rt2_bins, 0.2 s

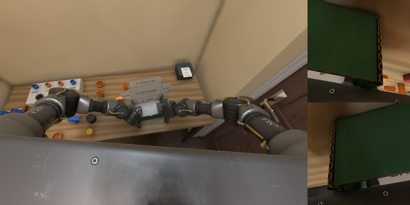R 534 -28 28, 57 18 -80, -29 96 1, 21. L 476 169 27, 56 16 -81, -29 96 0, 9. Base. Head 4 62. Camera 110 5 833, 47 3 -88, 7 -100 0

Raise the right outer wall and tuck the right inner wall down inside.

0 128 128 128 128 128 128 209 128 128 128 128 128 128 255 128 128 128 128 128
